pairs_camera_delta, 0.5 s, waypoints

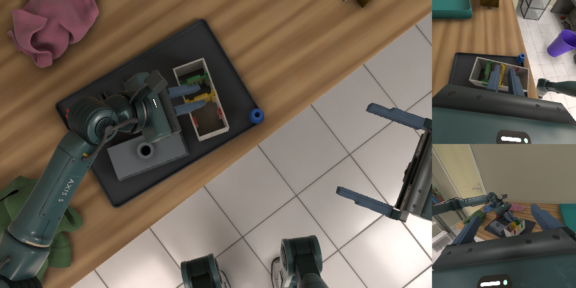R 198 10 644, -93 -35 8, 36 -93 4, 110. L -38 -85 859, 71 -24 66, 36 93 -5, 18. Base. Camera 968, 1 -6 -100

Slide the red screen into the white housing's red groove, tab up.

R: position x=+0 y=+0 z=+0 | L: position x=-46 y=+13 z=-16 rotation rx=-0.3 ry=-1.1 rz=-18.3
